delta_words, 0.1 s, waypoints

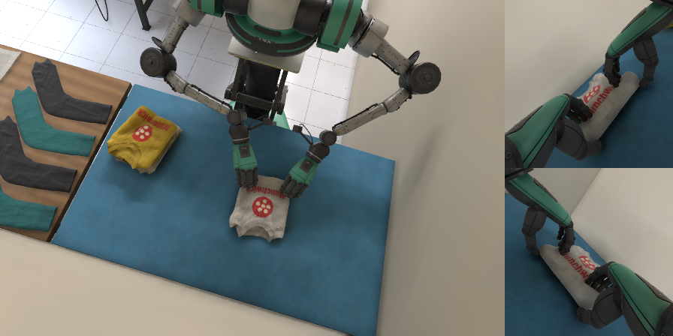R 84 1005 341, 10 93 -37, 21 -38 -90, 44, tips 15 18 124, 21 76 125, 4 76 125, -12 77 121, -27 81 110. L 217 1004 312, -23 93 -31, 55 38 74, 45, tips 15 -16 125, 21 -76 125, 4 -76 126, -12 -77 121, -28 -76 109. Base. Camera 1031, 8 93 35, 100 -9 0

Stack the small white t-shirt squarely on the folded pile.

R near 1 tipnear 1 close 4t500502500i500497500m500497500r500497500l500499500 L left 1 near 1 tipnear 1 close 5t500498500i500503500m500504500r500503500l500503500 B500500500
